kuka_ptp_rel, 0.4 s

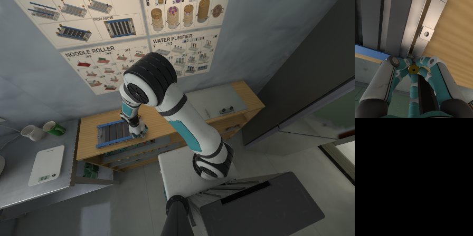R joints -42 36 115 1 29 166, 407 315 843, 0 0 -100, -56 -83 0, 23, tips 0 -20 147, 19 -6 147, 12 15 147, -11 16 147, -19 -7 147. Torso joints 701. Base. Camera 6 169 1631, 49 -15 -86, -30 -96 0

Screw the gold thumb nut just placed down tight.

PTP_REL {A1 -0.25, A2 -0.07, A3 0.17, A4 -0.86, A5 -0.28, A6 -1.30}
GRIP(37.5)
SET_thumb({thumb_x 0.0, thumb_y -6.8, thumb_z 0.0})
SET_index({index_x 6.9, index_y -2.4, index_z 0.3})
SET_middle({middle_x 4.1, middle_y 7.5, middle_z 0.3})
SET_ring({ring_x -5.0, ring_y 7.0, ring_z -1.0})
SET_little({little_x -4.9, little_y -1.8, little_z 0.1})
